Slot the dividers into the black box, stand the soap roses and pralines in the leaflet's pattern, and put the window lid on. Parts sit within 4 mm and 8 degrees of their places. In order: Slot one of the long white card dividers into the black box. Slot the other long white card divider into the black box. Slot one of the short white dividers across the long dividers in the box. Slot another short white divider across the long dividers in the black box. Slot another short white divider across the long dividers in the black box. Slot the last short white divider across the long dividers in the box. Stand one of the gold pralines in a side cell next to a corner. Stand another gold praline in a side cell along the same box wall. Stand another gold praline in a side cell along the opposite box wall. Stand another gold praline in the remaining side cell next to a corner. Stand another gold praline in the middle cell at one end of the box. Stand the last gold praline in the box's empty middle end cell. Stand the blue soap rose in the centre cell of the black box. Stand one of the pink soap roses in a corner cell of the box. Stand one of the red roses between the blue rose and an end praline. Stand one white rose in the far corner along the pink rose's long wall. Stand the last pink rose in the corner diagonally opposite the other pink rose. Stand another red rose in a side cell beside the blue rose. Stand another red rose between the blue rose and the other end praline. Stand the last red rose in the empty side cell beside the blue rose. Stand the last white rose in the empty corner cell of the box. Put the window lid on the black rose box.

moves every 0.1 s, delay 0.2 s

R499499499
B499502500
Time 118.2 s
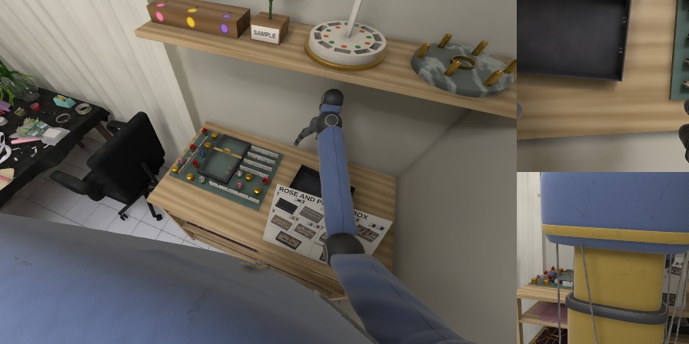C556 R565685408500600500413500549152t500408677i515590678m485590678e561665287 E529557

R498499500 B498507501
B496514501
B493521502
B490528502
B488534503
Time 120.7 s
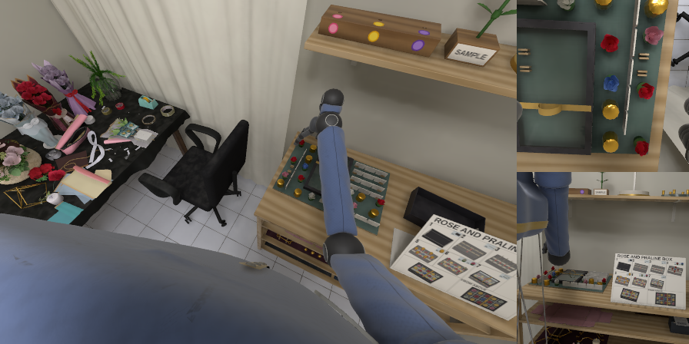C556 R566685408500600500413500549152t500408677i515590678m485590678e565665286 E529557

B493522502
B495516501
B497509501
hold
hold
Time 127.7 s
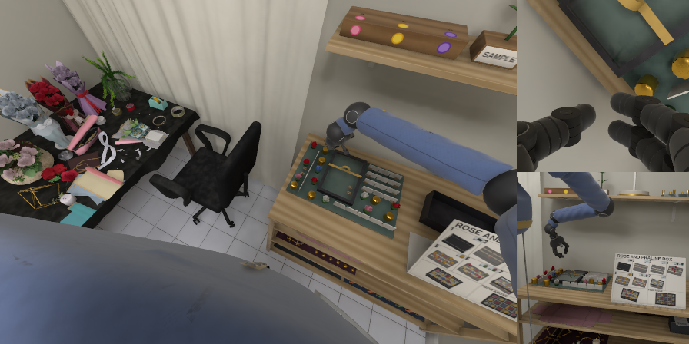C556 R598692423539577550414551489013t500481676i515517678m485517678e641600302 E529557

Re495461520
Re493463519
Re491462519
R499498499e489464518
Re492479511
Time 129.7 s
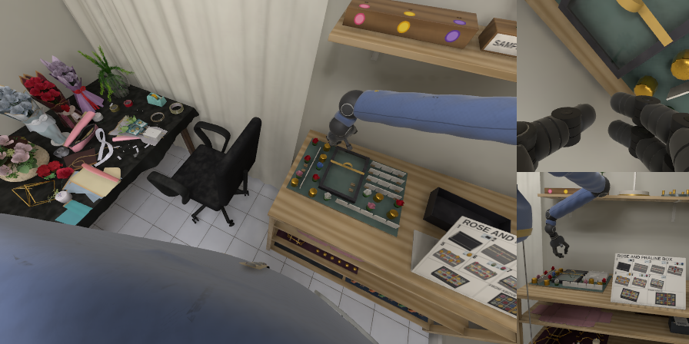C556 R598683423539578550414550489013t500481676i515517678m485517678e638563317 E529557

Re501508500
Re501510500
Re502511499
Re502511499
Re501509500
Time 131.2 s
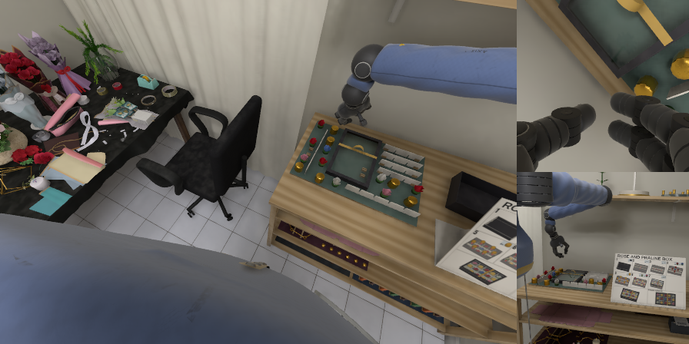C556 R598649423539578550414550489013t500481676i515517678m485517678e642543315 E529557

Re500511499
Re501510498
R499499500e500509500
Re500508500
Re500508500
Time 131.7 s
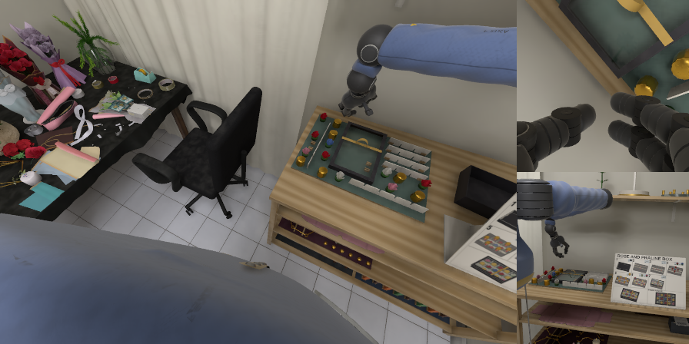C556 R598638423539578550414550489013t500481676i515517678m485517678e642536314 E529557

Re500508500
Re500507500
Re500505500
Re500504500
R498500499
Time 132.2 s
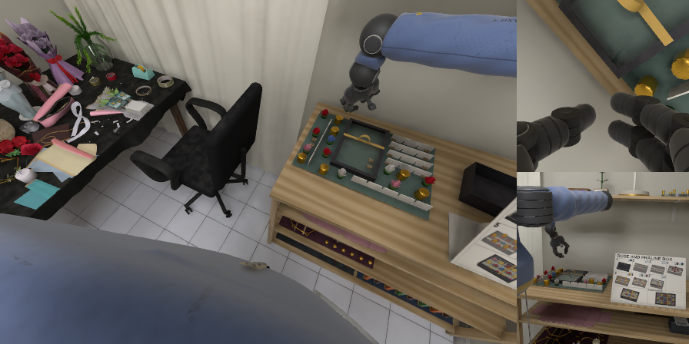C556 R598633423539578549414550489013t500481676i515517678m485517678e642534314 E529557

hold
hold
hold
E496500
E476500
E446500
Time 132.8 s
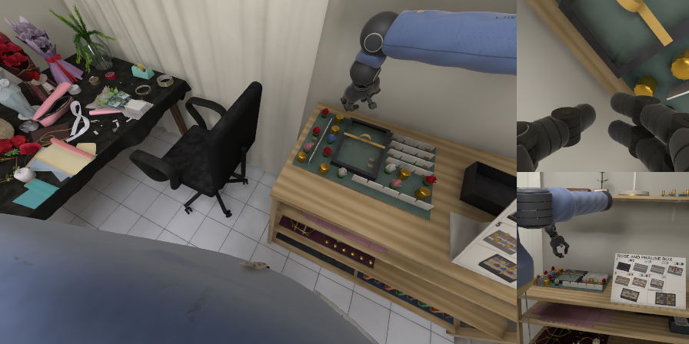C556 R598632423539578550414550489013t500481676i515517678m485517678e642533314 E529557

E414500
E395500
E395500
E415500
E448500
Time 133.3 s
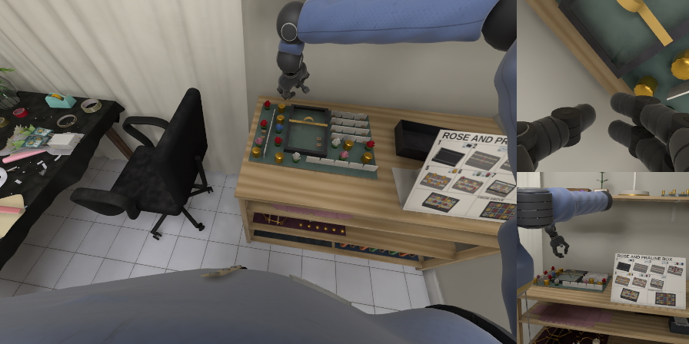C556 R523632447518578560424550458013t500481676i515517678m485517678e604533361 E508557

hold
hold
hold
hold
hold
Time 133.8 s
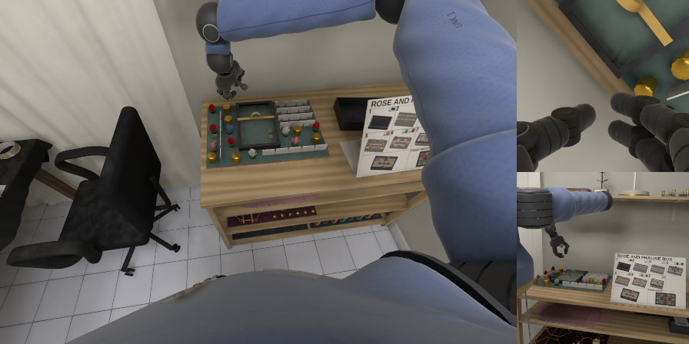C556 R472632447503578563436550442013t500481676i515517678m485517678e571533382 E494557

hold
R506501493499498500500e508493498
R514504487497496500500e517486496
R522505480494493500500e532491494
R528507475491490500500e546501492
R534511470487487500500e558508488
R538513467485484499500e559508485
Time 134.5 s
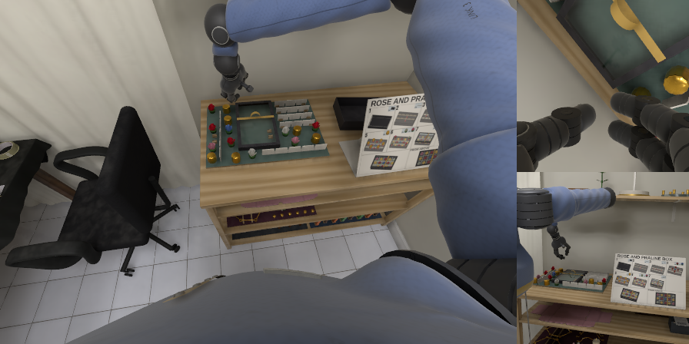C556 R478634442500580560440548436013t500481676i515517678m485517678e579528381 E494557

R539513466484483498500
R538512466484482497500
R538513466484482496500
R537513466484482495500
R537513466484482494500e526502488
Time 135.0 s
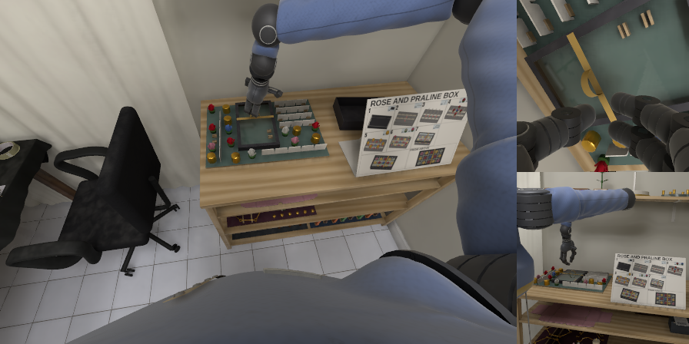C556 R497641424489593535464529412013t500481676i515517678m485517678e607530373 E494557

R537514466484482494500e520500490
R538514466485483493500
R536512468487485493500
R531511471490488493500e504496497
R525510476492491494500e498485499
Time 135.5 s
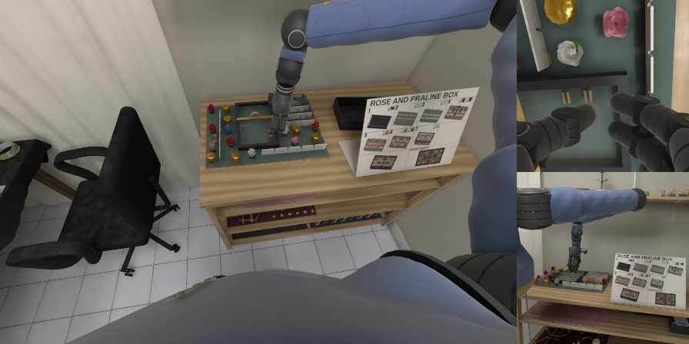C556 R518650405492600505497505400013t500481676i515517678m485517678e621531366 E494557

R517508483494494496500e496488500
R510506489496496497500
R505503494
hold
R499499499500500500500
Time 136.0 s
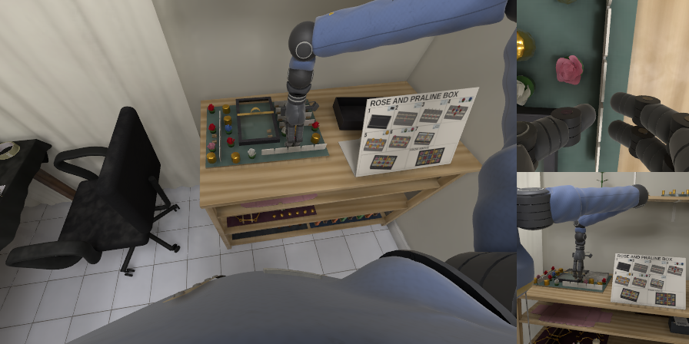C556 R531655394501600492513492401013t500481676i515517678m485517678e622527365 E494557

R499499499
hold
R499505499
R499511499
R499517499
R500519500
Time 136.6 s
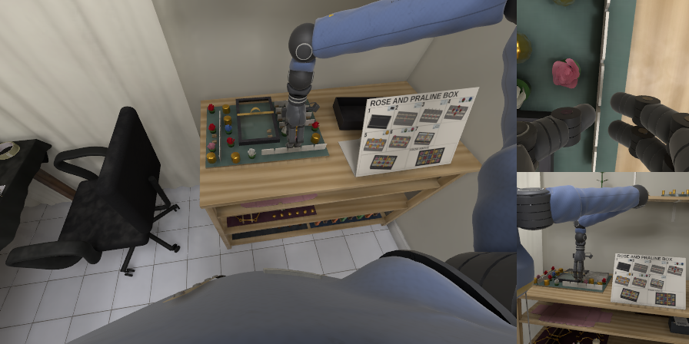C556 R531657394501600491513491401013t500481676i515517678m485517678e622528365 E494557

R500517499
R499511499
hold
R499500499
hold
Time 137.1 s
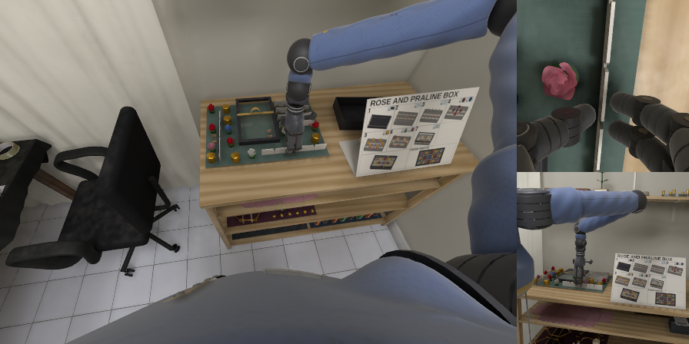C556 R531666394501600491513491401013t500481676i515517678m485517678e621534366 E494557

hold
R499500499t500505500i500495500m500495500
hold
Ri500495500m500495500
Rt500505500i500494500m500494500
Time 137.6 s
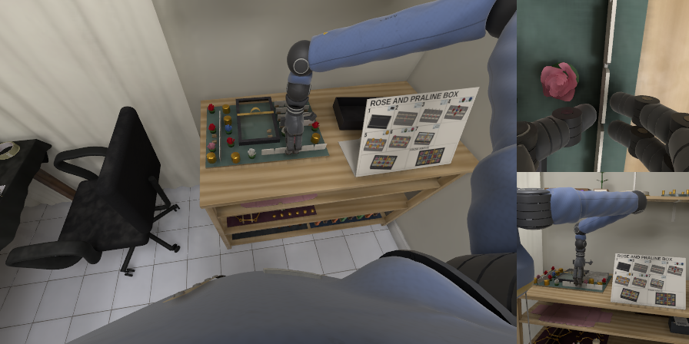C556 R531667394501600491513491401009t500483676i515515678m485515678e621534367 E494557

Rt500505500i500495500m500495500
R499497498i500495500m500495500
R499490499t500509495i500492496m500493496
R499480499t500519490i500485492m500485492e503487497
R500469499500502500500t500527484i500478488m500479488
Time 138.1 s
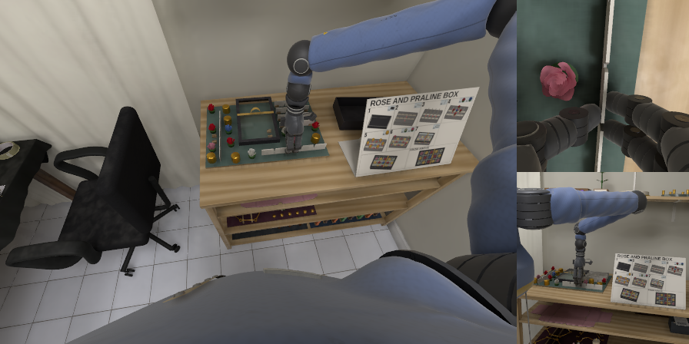C556 R531666393501600491513491401000t500488677i515510679m485510679e621534367 E494557

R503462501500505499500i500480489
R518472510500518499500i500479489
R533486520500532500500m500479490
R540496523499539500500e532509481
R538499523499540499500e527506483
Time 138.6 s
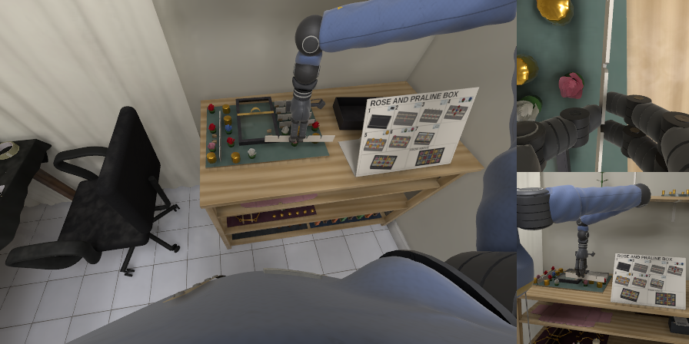C556 R537652397500600492493492401000t500489676i515508678m485508677e626526363 E494557

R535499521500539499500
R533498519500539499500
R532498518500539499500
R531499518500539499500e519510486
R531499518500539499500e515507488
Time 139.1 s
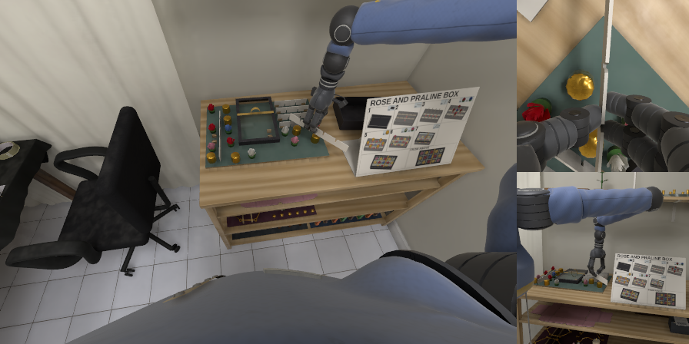C556 R557651409494600493427491433000t500489676i515508678m485508678e641531352 E494557

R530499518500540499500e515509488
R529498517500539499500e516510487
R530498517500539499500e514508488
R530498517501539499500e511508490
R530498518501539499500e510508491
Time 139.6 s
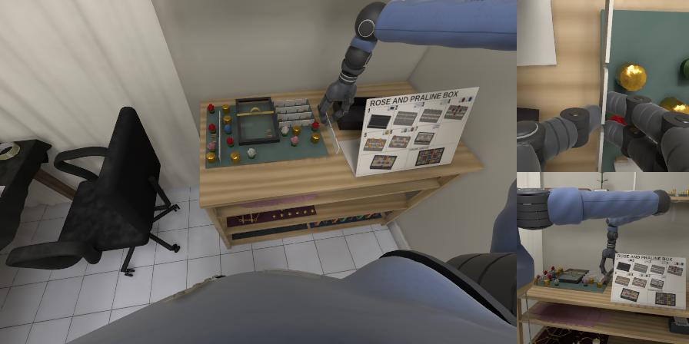C556 R574651419491600498400491502000t500489676i515508678m485508678e650535345 E494557

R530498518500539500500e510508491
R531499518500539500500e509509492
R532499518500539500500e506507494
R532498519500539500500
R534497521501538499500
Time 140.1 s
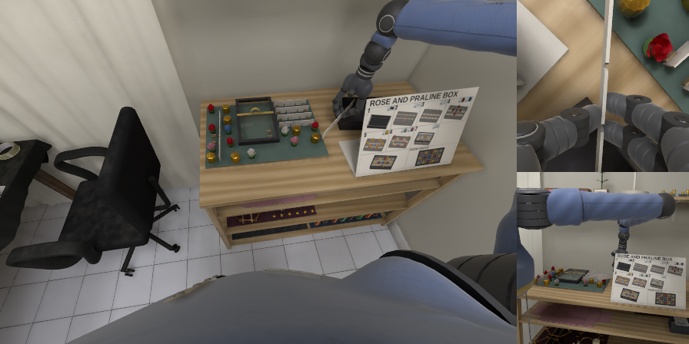C556 R592652430492600503429492570000t500489676i515508678m485508678e655539340 E494557

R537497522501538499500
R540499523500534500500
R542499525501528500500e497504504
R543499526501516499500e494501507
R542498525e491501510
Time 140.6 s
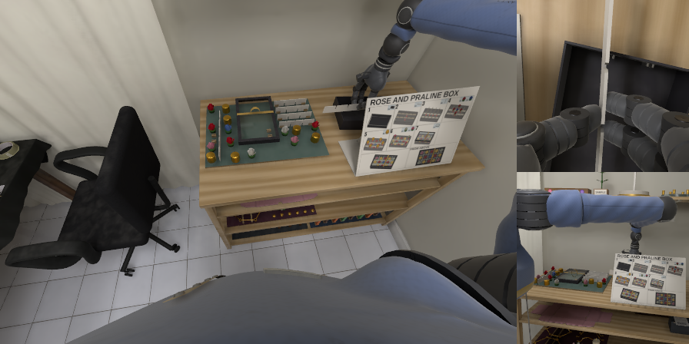C556 R613651443495600507491492599000t500489676i515508678m485508678e657542338 E494557

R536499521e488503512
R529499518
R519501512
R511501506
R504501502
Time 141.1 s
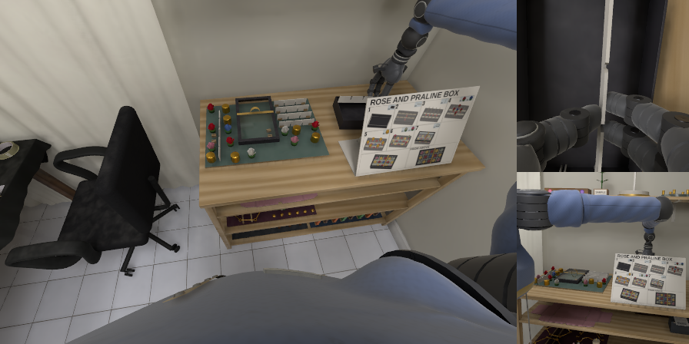C556 R633651455496600508500492600000t500489676i515508678m485508678e653542342 E494557

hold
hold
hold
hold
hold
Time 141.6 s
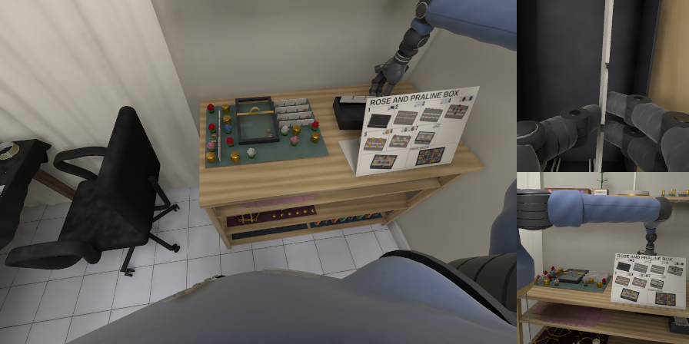C556 R635652456497600509499491600000t500489676i515508678m485508678e652542343 E494557

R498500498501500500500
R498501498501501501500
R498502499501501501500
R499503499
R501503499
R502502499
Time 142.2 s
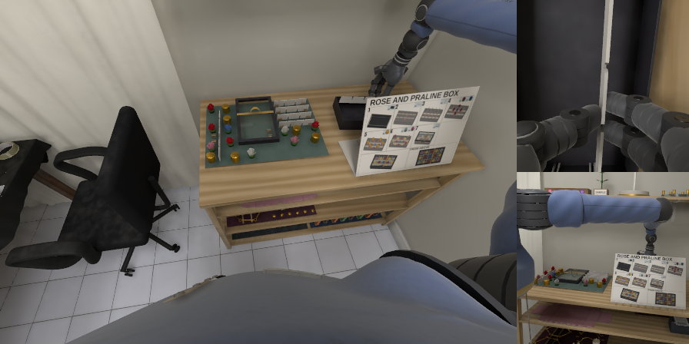C556 R635654456496599510500490600000t500489676i515508678m485508678e653543343 E494557

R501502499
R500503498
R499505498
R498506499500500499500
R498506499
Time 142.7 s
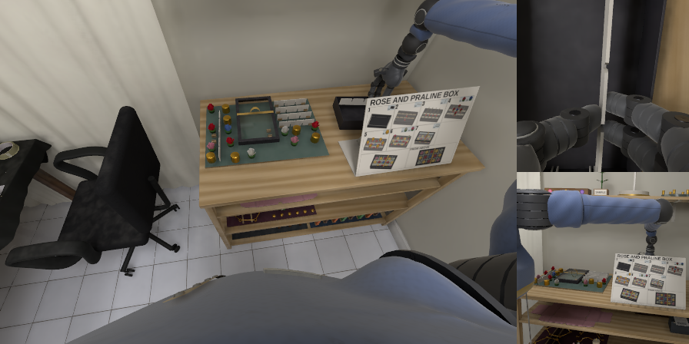C556 R636657456496599510500490600000t500489676i515508678m485508678e653544343 E494557

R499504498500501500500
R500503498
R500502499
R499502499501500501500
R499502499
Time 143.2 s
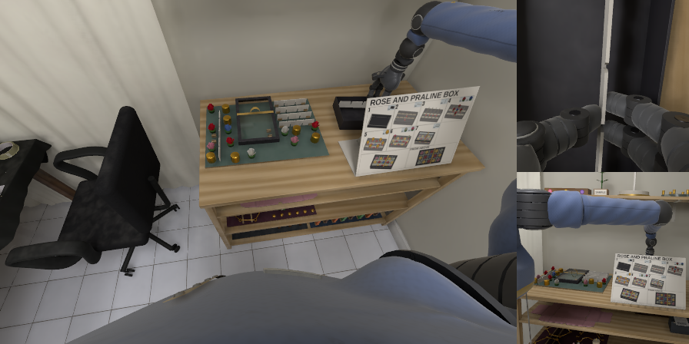C556 R636661456496599510501491600000t500489676i515508678m485508678e652546343 E494557

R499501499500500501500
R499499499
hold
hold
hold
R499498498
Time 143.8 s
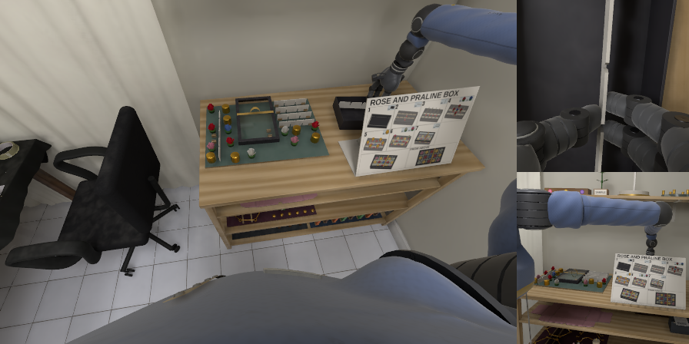C556 R636662456495599510501490600000t500489676i515508678m485508678e652547343 E494557

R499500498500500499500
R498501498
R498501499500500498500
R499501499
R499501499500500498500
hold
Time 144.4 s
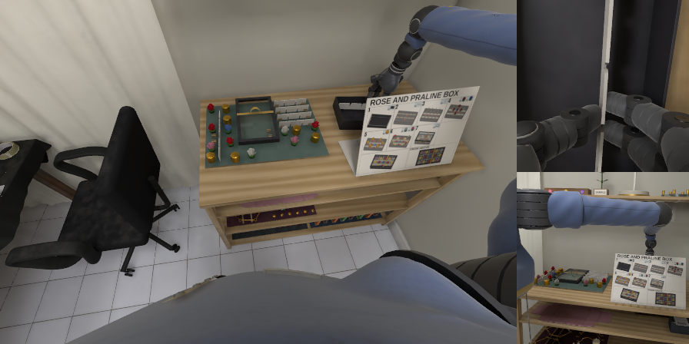C556 R636663456497599510501490600000t500489676i515508678m485508678e652548343 E494557

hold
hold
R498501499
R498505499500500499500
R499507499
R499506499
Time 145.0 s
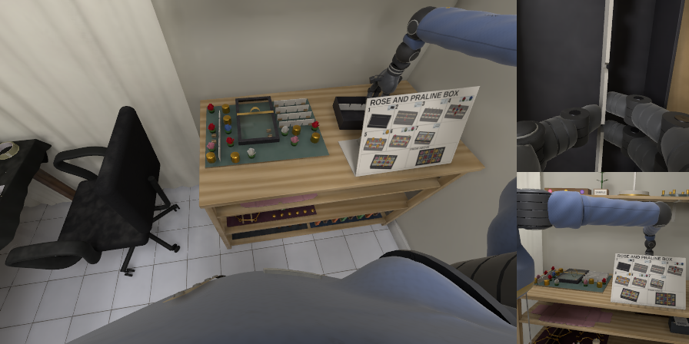C556 R636664456498600510501490600000t500489676i515508678m485508678e652548344 E494557

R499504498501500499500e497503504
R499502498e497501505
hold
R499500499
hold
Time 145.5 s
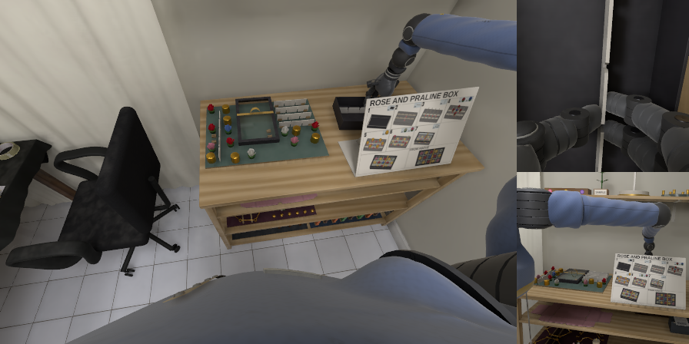C556 R635669456500599510501490599000t500490676i515508678m485508678e651550344 E494557

hold
Rt500520490i500484493m500484493
R499499499t500507497i500494498m500494498
Rt500499500i500501500m500501500
Rt500498500i500502500m500502500
Rt500497500i500503500m500503500
R500497499t500496500i500504500m500504500
R500488499t500494500i500506500m500506500
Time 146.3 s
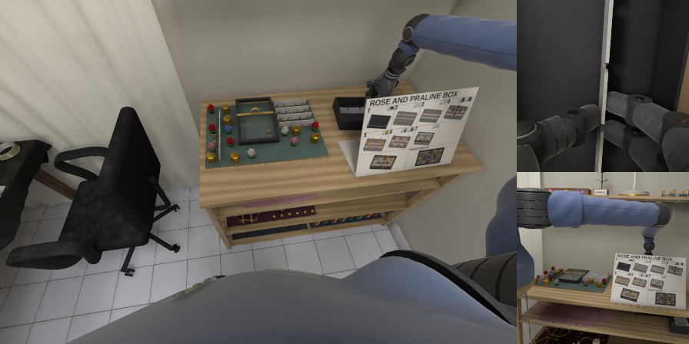C556 R635668456500599510501490599000t500487676i515510678m485510678e651550345 E494557

R499478498t500496500
R496469498500499500500
R490465496499498500500
R473475493499494500500t500500501
R456490489500491500500
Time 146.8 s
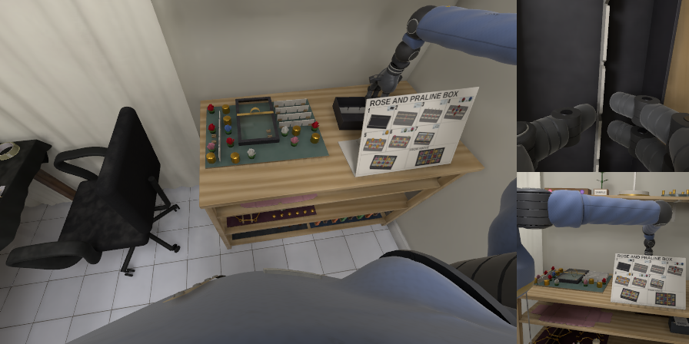C556 R635661456499599510500490599012t500482676i515516678m485516678e652546343 E494557

R448497488500489500500e494497506
R448498487499488500500e491497509
R448498487499487500500e490500510
R448499486499487500500e490501510
R448498487500487501500e489499510
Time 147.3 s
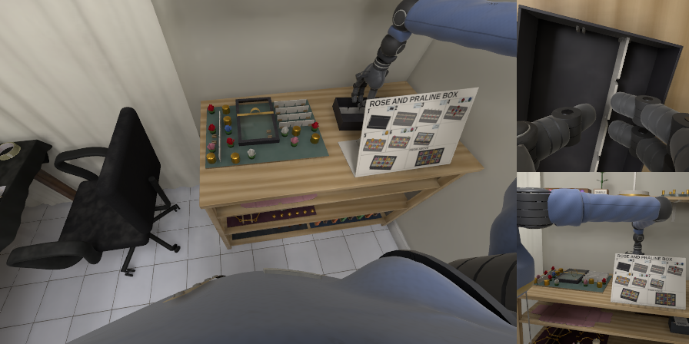C556 R613655451498599510483490598013t500482677i515517678m485517678e651543344 E494557

R448498487500486501500
R447498487499485500500
R448498487499485500500
R448499487500485500500e482499515
R449499486500485500500e481497515
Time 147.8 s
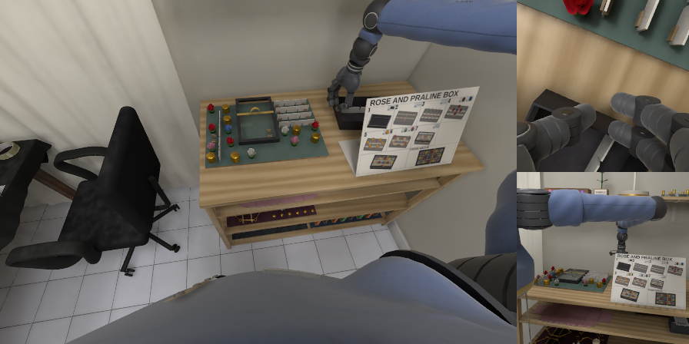C556 R585654445496600509458490590013t500482677i515517678m485517678e645541350 E494557

R448498487499485501500e479499516
R448498487499485501500e477501517
R448498487500484500500
R448499487500484500500
R448499486500484500500
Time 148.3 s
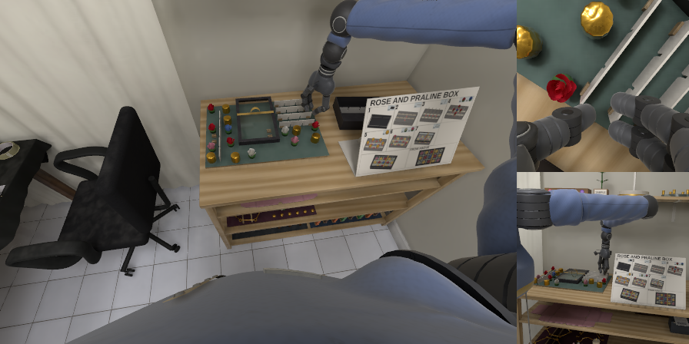C556 R556655438494600507434491575013t500482677i515517678m485517678e634540358 E494557

R449497487500485500500e470498517
R449498487499485500500e469497517
R448498487499485500500e467499517
R447498487500485501500e467500516
R448499487500485501500
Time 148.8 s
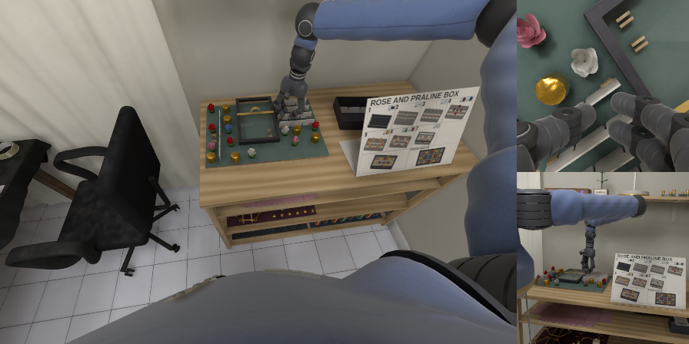C556 R528654431493600505415491552013t500482677i515517678m485517678e619538368 E494557

R448498487500485500500
R448499487500486500500
R447499487500486500500e461499513
R449499487500486500500e458499512
R448498486500487500500e457500511
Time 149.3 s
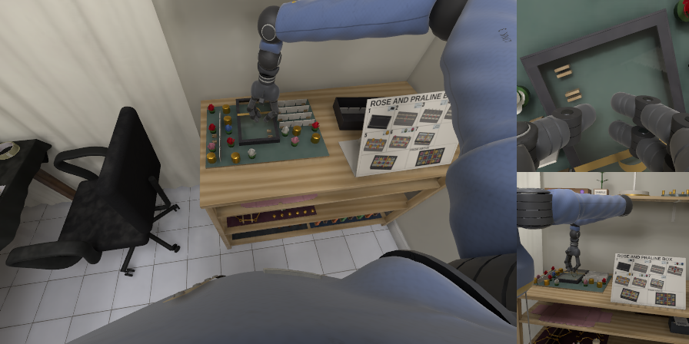C556 R499655425492600502404491525013t500482677i515517678m485517678e599539377 E494557

R449498487500488500500e459500509
R449498487501488501500e459502507
R452499488501489500500e460502506
R459498490500492500500e463503505
R467499491500494500500e471502503
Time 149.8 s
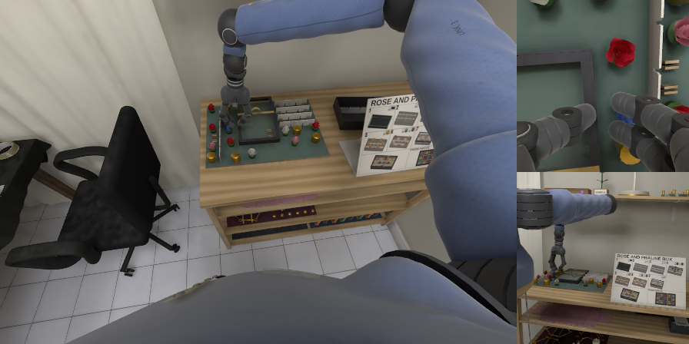C556 R472654418491600500400491501013t500482677i515517678m485517678e575536382 E494557

R479501493500496500500
R487499496500497501500
R493498498
hold
hold
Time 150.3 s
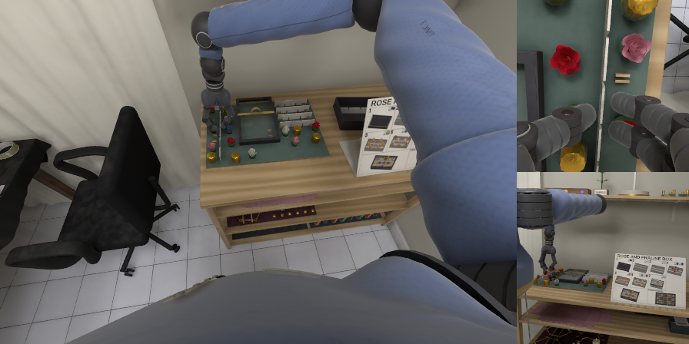C556 R456654415492600499401492490013t500482677i515517678m485517678e562537384 E494557

hold
R499505499
R499512499
R500518499
R500519499
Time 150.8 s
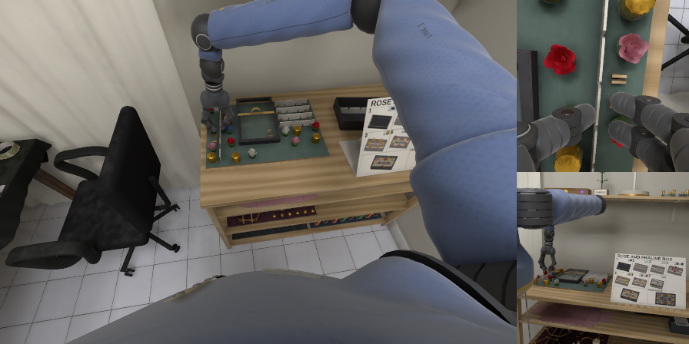C556 R456657415491600499401491489013t500482677i515517678m485517678e561538384 E494557

R499517499
R499512499
R499505499
hold
hold
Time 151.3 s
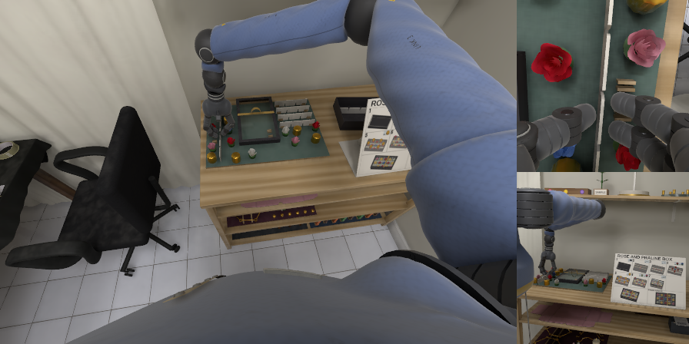C556 R456666415491600499401491489013t500482677i515517678m485517678e560545384 E494557

Rt500505500i500496500m500496500
R500500499t500506500i500495500m500495500
Rt500506500i500495500
Rt500506500i500495500m500495500
Rt500505500i500495500m500495500
R499497499t500501500i500499500m500495500
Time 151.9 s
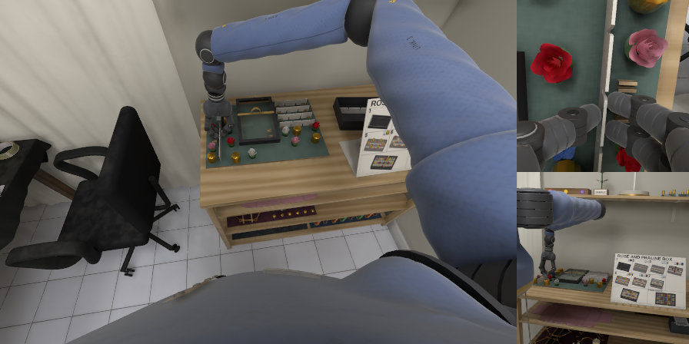C556 R456666415491600499401491489003t500487677i515513678m485512678e560545384 E494557

R499490499t500506497i500495498m500496498e499493500
R499479499t500517491i500488494m500489494
R500466499t500527484i500480490m500482490
R505462499500498499500t500528484i500479490m500480490
R524473503500493499500
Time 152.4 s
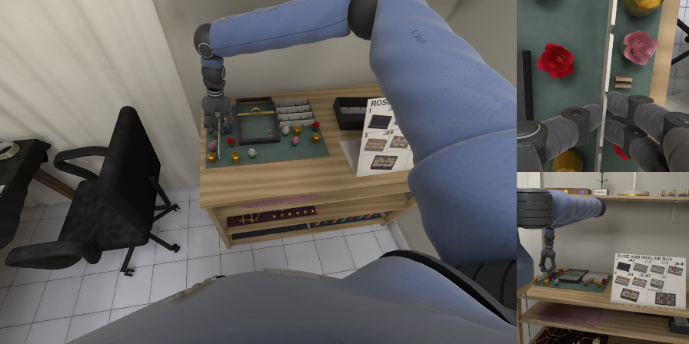C556 R456660415491600499401491489000t500490677i515510678m485510678e561542384 E494557

R543488506499489500500i500479490e535488496
R554496509499487500500e543489494
R554498509500486500500
R554500508499485499500
R552498508499484499500
